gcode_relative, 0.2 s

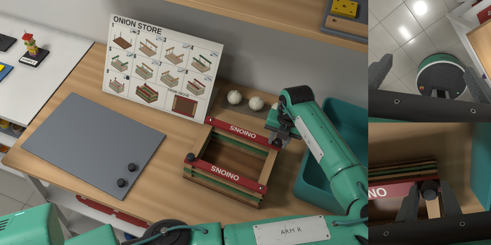R 302 -709 131, 0 0 -100, -72 -70 0, 33. L 646 251 211, 0 0 -100, 0 -100 0, 110. Base. Camera -114 -180 1060, 52 -25 -81, -40 -91 2

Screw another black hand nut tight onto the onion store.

T1 G91 G1 X0.6 Y-0.2 Z0.9 A0.0 B0.1 C23.1 S32.6
